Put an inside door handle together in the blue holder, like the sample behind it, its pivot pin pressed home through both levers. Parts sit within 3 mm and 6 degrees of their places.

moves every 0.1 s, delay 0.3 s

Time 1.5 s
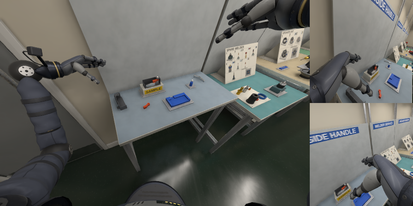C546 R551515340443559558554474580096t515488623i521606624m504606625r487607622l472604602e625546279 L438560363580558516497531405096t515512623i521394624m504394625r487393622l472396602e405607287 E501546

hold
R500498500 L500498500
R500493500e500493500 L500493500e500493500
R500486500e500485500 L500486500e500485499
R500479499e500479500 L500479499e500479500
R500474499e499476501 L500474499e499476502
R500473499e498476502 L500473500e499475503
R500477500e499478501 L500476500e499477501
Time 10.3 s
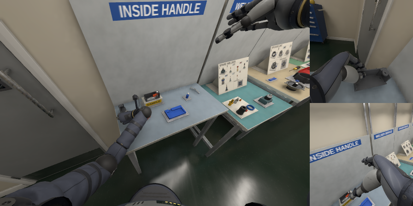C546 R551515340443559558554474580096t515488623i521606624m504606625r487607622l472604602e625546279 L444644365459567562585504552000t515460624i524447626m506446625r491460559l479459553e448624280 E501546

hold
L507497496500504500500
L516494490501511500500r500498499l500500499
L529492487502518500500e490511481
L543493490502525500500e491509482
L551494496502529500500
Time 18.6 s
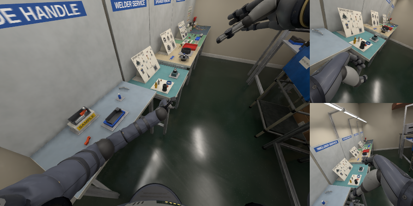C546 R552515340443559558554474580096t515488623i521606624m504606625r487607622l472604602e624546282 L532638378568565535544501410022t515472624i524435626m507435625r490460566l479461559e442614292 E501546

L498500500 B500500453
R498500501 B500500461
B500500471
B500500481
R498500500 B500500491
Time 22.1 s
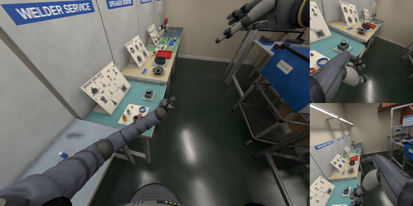C546 R551515340443559558554474580096t515488623i521606624m504606625r487607622l472604602e626546277 L531638379568565535544501410022t515472624i524435626m507435625r490460566l479461559e445614294 E501546

R499500500 B500500577
L499500500 B500500578
B500500578
B500500575
B500500570
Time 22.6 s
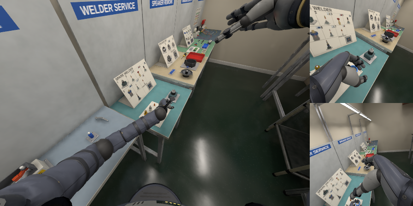C546 R551515340443559558554474580096t515488623i521606624m504606625r487607622l472604602e627546276 L531638379568565535544501410022t515472624i524435626m507435625r490460566l479461559e446614295 E501546

B500500562
L501500500 B500500553
B500500543
R502500499 L502499499 B500500533
L502499499 B500500521
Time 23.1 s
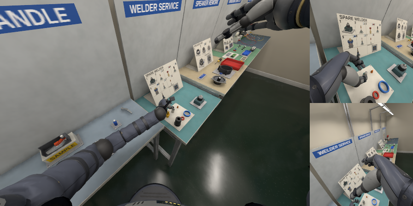C546 R551515340443559558554474580096t515488623i521606624m504606625r487607622l472604602e626546277 L531638379568565534544501410022t515472624i524435626m507435625r490460566l479461559e445614294 E501546

hold
R502499498 L502500499
hold
hold
R499500500
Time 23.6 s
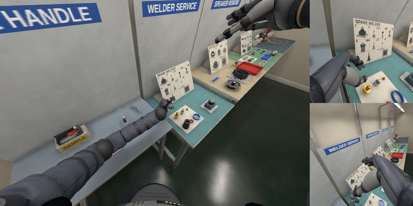C546 R551515340443559558554474580096t515488623i521606624m504606625r487607622l472604602e626546280 L531638379568565534544501410022t515472624i524435626m507435625r490460566l479461559e444614293 E501546

hold
hold
hold
hold
E508500
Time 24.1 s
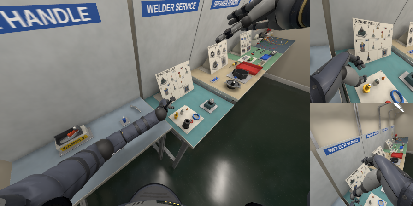C546 R551515340443559558554474580096t515488623i521606624m504606625r487607622l472604602e626546279 L532638379568565535544501410022t515472624i524435626m507435625r490460566l479461559e444614293 E501546

E532502
E565504
E597506
E617507
E620507
E605506
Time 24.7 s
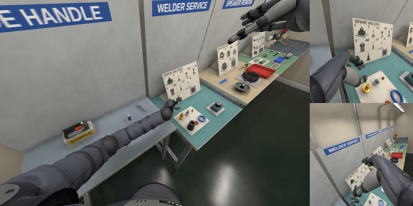C546 R563515334450559564562474574096t515488623i521606624m504606625r487607622l472604602e630546265 L547638374571565527534501406022t515472624i524435626m507435625r490460566l479461559e451614299 E508547

E573504
hold
hold
hold
hold
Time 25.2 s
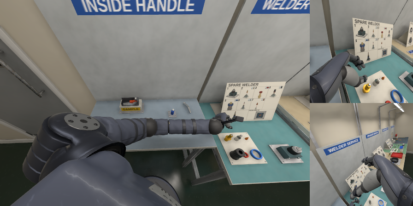C548 R607514284492559581592474528096t515488623i521606624m504606625r487607622l472604602e627545190 L616637327575565484478501402022t515472624i524435626m507435625r490460566l479461559e495614315 E540548

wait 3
Lt500502500i500497500m500501500
Lt500511502i499487503m499509494
Lt500525502i496473502m498519476
Lt500534499i493467498m499521462
Lt500529496i493475495m499511461
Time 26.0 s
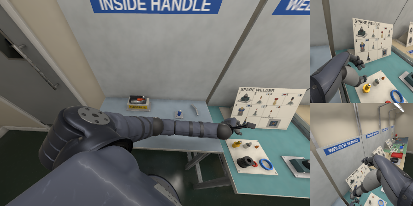C548 R610514278497559581594474523096t515488623i521606624m504606625r487607622l472604602e625545183 L622637320574565480473501404023t515472624i524434625m507435625r490460566l479461559e499614315 E544549

Lm501501477
Lm501499489
hold
hold
hold
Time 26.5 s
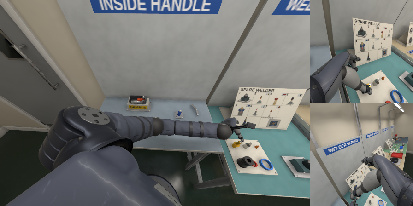C548 R610514278497559581594474523096t515488623i521606624m504606625r487607622l472604602e625545183 L622637320574565480473501404068t515510623i516398625m505457578r490460566l479461559e499614315 E544549

L494496508500507505500t500488502i499505500
L488494518501515510500t500482502i499511500
L479495533502522515500t500484501
L471499542504528519500t500488500i500505499
L466500548506530520500t500488500i500508499
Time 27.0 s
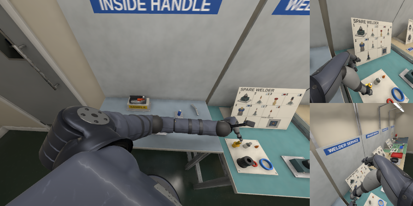C548 R610514278497559581594474523096t515488623i521606624m504606625r487607622l472604602e624545184 L620636322569568476466500406061t515506624i515404626m506457575r490460566l479461559e499612318 E544549

L464502548508531519500t500493500i500511500
L464504547511531517500t500495500i500509500
L465505546513531515500
L465508545515531513500t500497500i500503500m500500499
L465511544517530512500t500499500i500501500
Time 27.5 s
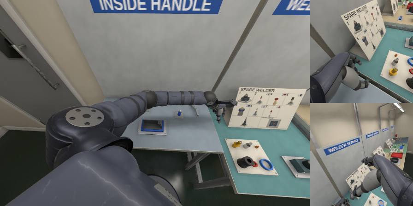C548 R610514278497559581594474523096t515488623i521606624m504606625r487607622l472604602e625545183 L603637343525588460426492434034t515487625i515419625m506457575r490460566l479461559e492593340 E544549

L467514539518529509500e497489506
L471515534517526506500e495493505
L479516524514520504500m500500501
L488514513509514502500
L495509505505508501500
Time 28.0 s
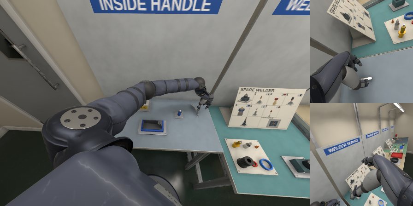C548 R610514278497559581594474523096t515488623i521606624m504606625r487607622l472604602e625545183 L584644367490598485403487478030t515484625i515422626m506457574r490460566l479461559e490583346 E544549

hold
hold
hold
L502505502t500496500i500505500
L504510504t500488500i500512500
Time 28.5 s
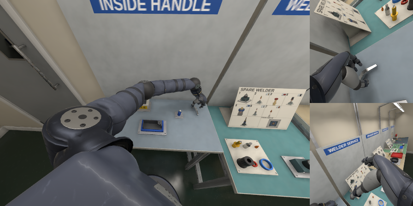C548 R610514278497559581594474523096t515488623i521606624m504606625r487607622l472604602e625545183 L579649373486599499401486494030t515484625i515422626m506457575r490460566l479461559e489583347 E544549

L504514503t500496499i500504499m500500499
L502515502t500499500i500503500m500499500
L501514500t500497500i500504500
L500510500t500497500i500504500
Lt500495500i500504500
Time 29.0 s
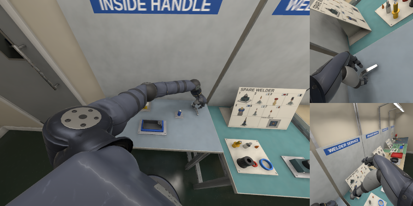C548 R610514278497559581594474523096t515488623i521606624m504606625r487607622l472604602e625545183 L580653374486599499401486494019t515477624i515429625m506457574r490460566l479461559e492584345 E544549

Li500504499
Lt501492498i501509498m500500498r500500498l500500499
Lt500499500i500502500m500501500r499500500l500500501
Lt500499501i500500501m500500501r500500501
Lt499499501i499501501m500500501r500500501l500500501
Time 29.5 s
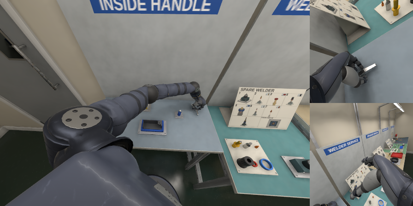C548 R610514278497559581594474523096t515488623i521606624m504606625r487607622l472604602e625545183 L581656374486599499401486494013t515473624i515435625m506456574r490460566l479461559e494586343 E544549

Lt500496500i500504500
Lt500494500i500505500
Lt500495500i501505500
Lt500497500i501505500
Lt500496498i500504498l500500499
Lt501491497i501508497m500500497r500500497l500500498
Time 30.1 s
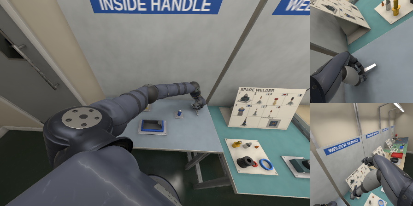C548 R610514278497559581594474523096t515488623i521606624m504606625r487607622l472604602e625545183 L580656374486599499401486494005t515468625i516440626m506457574r490460566l479461560e494586343 E544549

Lt501487495i502511495l501500497
Lt501488496m500500497r500500497
L500497500i502512496m500500497r500500497l501499497
L500491500m500500497r500500497
L500485500m500500497r500500497l500500498
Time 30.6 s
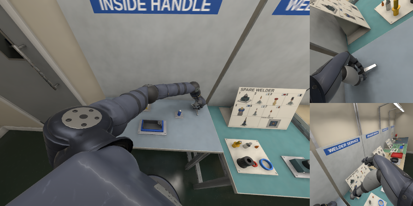C548 R610514278497559581594474523096t515488623i521606624m504606625r487607622l472604602e625545183 L580656374486599499401486494002t515466624i516442625m506456572r490460564l479461558e494586343 E544549

L500482500m500500497r500500497l500500498
L500483500
L499489500m500500497r500499497l500499498
hold
Lt502489497m500500497l500499498
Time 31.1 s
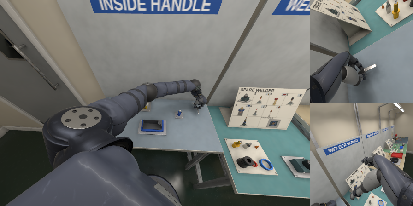C548 R610514278497559581594474523096t515488623i521606624m504606625r487607622l472604602e625545183 L581651374486599499401486494002t515465624i516442625m506456568r490460560l479460554e492584345 E544549

hold
L501499498500501500500m500499498r500499499l500499499
L502497486500504499500
L501494472500509499500
L489493459500516499500r499498499e476501508
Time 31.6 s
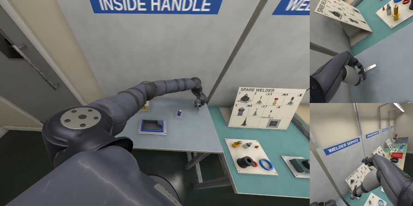C548 R610514278497559581594474523096t515488623i521606624m504606625r487607622l472604602e625545183 L580649374486599499401486494002t515466624i516442625m506456564r490459557l478459551e491583346 E544549

L476493451500522499500e466500510
L464495451500525499500
L458495454499527499500
L454497458498527500500
L452497460498527500500
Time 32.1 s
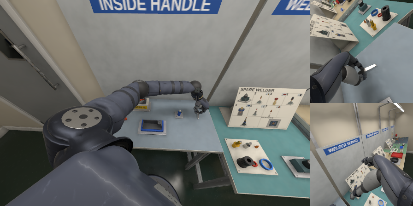C548 R610514278497559581594474523096t515488623i521606624m504606625r487607622l472604602e624545183 L574646356488599503403488520002t515466624i516442625m506455563r490457556l478458551e482584349 E544549

L449498463498527499500
L447499466498527499500e462493501
L445500469498527500500
L444501472499528500500
L443502475498528500500
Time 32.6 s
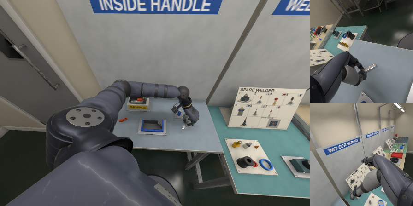C548 R610514278497559581594474523096t515488623i521606624m504606625r487607622l472604602e624545183 L549644335493600507424490564002t515466624i516442625m506455563r490457555l478458551e460584351 E544549

L442503479498528500500
L440505485498528500500
L440506493498528501500
L444508505498525501500
L453510515499521501500
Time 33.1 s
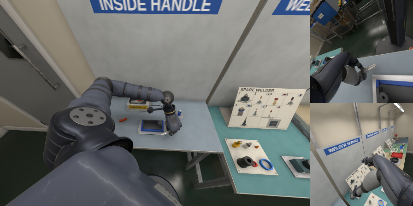C548 R610514278497559581594474523096t515488623i521606624m504606625r487607622l472604602e625545183 L519645322498600508465492593002t515466624i516442625m506455563r490457555l478458551e440580350 E544549

L467510520499514501500
L482508519499508501500
L493504512
L498501505500501500500
hold
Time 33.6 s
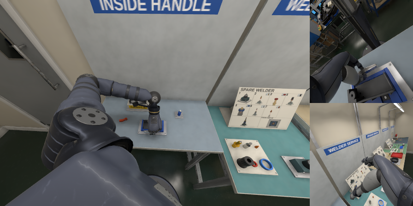C548 R610514278497559581594474523096t515488623i521606624m504606625r487607622l472604602e625545183 L496649327500600506500494600002t515466624i516442625m506455563r490457555l478458551e427573346 E544549

hold
L501499505500501501500
L503500510
L503501512500501500500
L503501510
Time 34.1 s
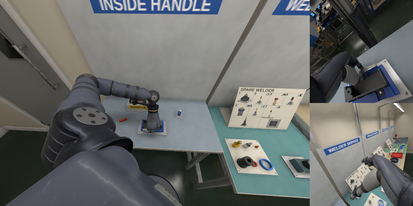C548 R610514278497559581594474523096t515488623i521606624m504606625r487607622l472604602e625545183 L494650329500600506503494600002t515466624i516442625m506455563r490457555l478458551e426573346 E544549

L502500507500499500500
L503500505
L504501503500498500500
L505501501500497500500e502498502
hold
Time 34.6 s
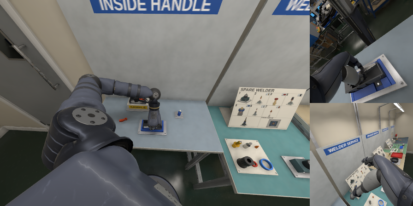C548 R610514278497559581594474523096t515488623i521606624m504606625r487607622l472604602e625545183 L496650334500600505503495600002t516466624i516442625m506455563r490457555l478458551e428574347 E544549

hold
L500500500500499500500
hold
Lt502492498i501509497
Lt501497499i501503499
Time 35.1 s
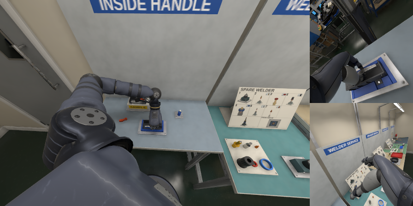C548 R610514278497559581594474523096t515488623i521606624m504606625r487607622l472604602e625545183 L497650335500600505500495600002t515465624i516442625m506455563r490457555l478458551e429574347 E544549

Lt500501500i500499500
Lt500502500i500498500
Lt500503500i499497500
Lt500504500i499496500
Lt500504500
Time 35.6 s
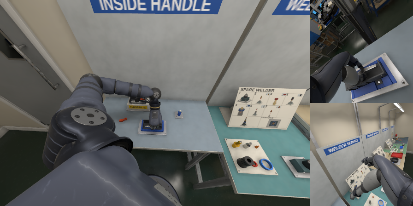C548 R610514278497559581594474523096t515488623i521606624m504606625r487607622l472604602e625545183 L497651335500600505500495600004t515467624i516440626m506455563r490457555l478458551e429574347 E544549

Lt500504500
hold
hold
Lt501502500
L500499500
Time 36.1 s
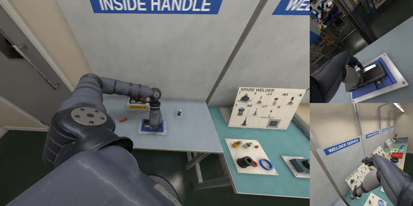C548 R610514278497559581594474523096t515488623i521606624m504606625r487607622l472604602e625545183 L497650335500600505500495600010t515471624i515436626m506455563r490457555l478458551e429574347 E544549

L500496500
L500488499
L500480499
L500475499
L500476498t500499501m500501503r500502502l500501502
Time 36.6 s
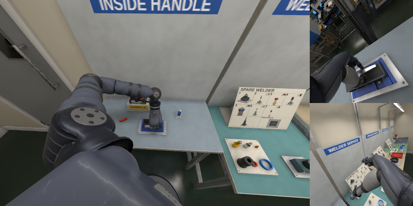C548 R610514278497559581594474523096t515488623i521606624m504606625r487607622l472604602e625545183 L497649335500600505499495600012t516472624i515436626m506455563r490457555l478458551e429573347 E544549

L500485498i500499500m500500504r500501504l501502503
Lm500501508r500502507l501502506
L500499500l500500504
Lm500499504r500500504l500500503
L500500500m500500502r500500502l500500502 B500500501
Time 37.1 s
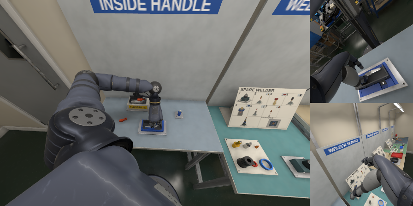C548 R610514278497559581594474523096t515488623i521606624m504606625r487607622l472604602e625545183 L497639334500600505499495600012t516472625i515435626m506456566r490458559l478460553e427570347 E544549

Lm500500502r500500502 B500500507
Lm500501503 B500500518
Lm500500502r500500502l501500501 B500500532
L498501501 B500500544
R498500502 Lr500501501 B500500555
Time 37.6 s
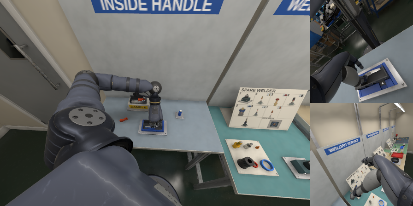C548 R610514278497559581594474523096t515488623i521606624m504606625r487607622l472604602e624545182 L497639334500600505499495600011t516472625i515435626m506456572r490459564l478460558e427570348 E544549

R498500502 Ll500501501 B500500564
B500500570
L499499500 B500500574
B500500577
B500500577
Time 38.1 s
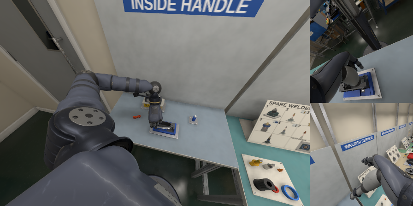C548 R610514278497559581594474523096t515488623i521606624m504606625r487607622l472604602e624545180 L497639334500600505500495600011t516472625i515435626m506456574r490460566l479461560e430570349 E544549

B500500574
B500500568
B500500561
L501500499 B500500552
B500500541
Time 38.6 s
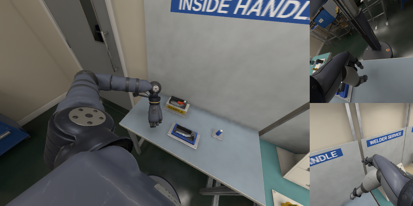C548 R610514278497559581594474523096t515488623i521606624m504606625r487607622l472604602e624545180 L497639334500600505499495600011t516472625i515435626m506456574r490460566l478461560e430569349 E544549

B500500528
B500500515
R502500498 L502500499
hold
R501500498
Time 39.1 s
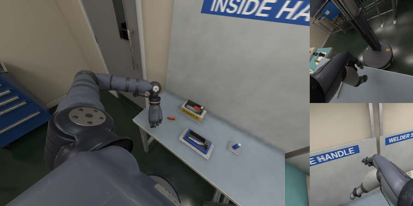C548 R610514278497559581594474523096t515488623i521606624m504606625r487607622l472604602e625545183 L497639334500600505499495600011t516472625i515435626m506456574r490460566l478461560e427569347 E544549

hold
hold
hold
hold
hold
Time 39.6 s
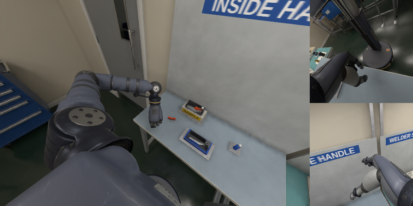C548 R610514278497559581594474523096t515488623i521606624m504606625r487607622l472604602e625545183 L497639334500600505499495600011t516472625i515435626m506456574r490460566l478461560e427570347 E544549

E491500
E467500
E434500
E405500
E389500
E393500
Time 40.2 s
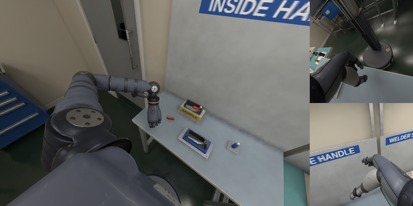C548 R608514282494559581593474526096t515488623i521606624m504606625r487607622l472604602e626545188 L494639334500600505496495600011t516472625i515435626m506456574r490460566l478461560e422570344 E541549

E417500
hold
hold
hold
hold
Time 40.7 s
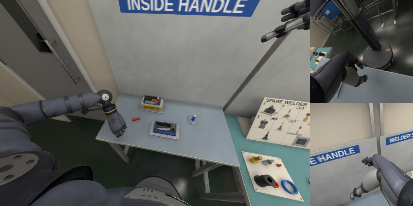C548 R570514329455559567568474569096t515488623i521606624m504606625r487607622l472604602e632545256 L444639318497600504447495585011t516472625i515435626m506456574r490460566l478461560e377570292 E512549

hold
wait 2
L501497503499492502500t499505500i499495500
L502495506497483503500t499512500i499488500
L504496511495473504500i500489500
L505498516494467505500
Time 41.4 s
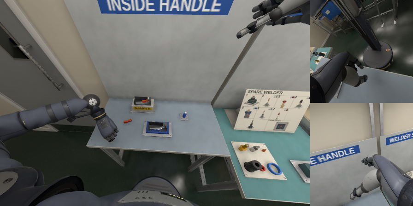C548 R562514334450559563562474574096t515488623i521606624m504606625r487607622l472604602e630545267 L438639313497600504441495580011t516472625i515435626m506456574r490460566l478461560e373570282 E507549

L505499518493464505500
L505500519493464504500
L504501519494464502500
L504502519495464500500
L503503519495464498500
